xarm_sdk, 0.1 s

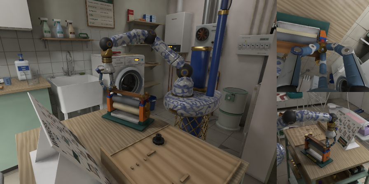R 534 -233 195, 0 0 -100, -11 -99 0, 18, tips 0 -18 147, 15 8 146, -13 8 146. Base. Camera 1005 517 444, -66 -69 -30, -72 69 1
arm.set_servo_cartesian([534.3, -233.3, 195.4, -179.8, -0.2, -6.2])
arm.set_gripper_position(106)
arm.move_thumb(0.0, -18.3, 146.8)
arm.move_index(14.7, 8.2, 145.9)
arm.move_middle(-13.4, 8.0, 146.3)
base.move(0.0, 0.0, 0.0)

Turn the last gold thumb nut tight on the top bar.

arm.set_servo_cartesian([533.4, -232.4, 196.1, -179.8, -0.1, -36.2])
arm.set_gripper_position(19)
arm.move_thumb(0.0, -3.5, 139.8)
arm.move_index(-0.2, -0.1, 137.1)
arm.move_middle(-0.8, -6.0, 136.5)
base.move(0.0, 0.2, 0.0)
